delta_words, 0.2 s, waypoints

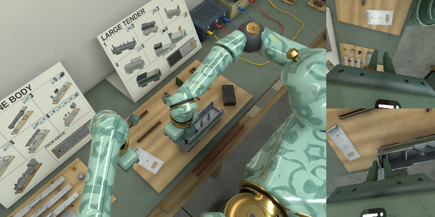R 23 859 449, 0 100 0, 70 0 72, 16. L -148 769 321, 0 100 0, 71 0 -70, 16. Base. Camera 948, -4 83 55, 100 4 0

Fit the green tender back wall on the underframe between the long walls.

R left 1 up 30 away 14 tipaway 0 open 4 B500500500
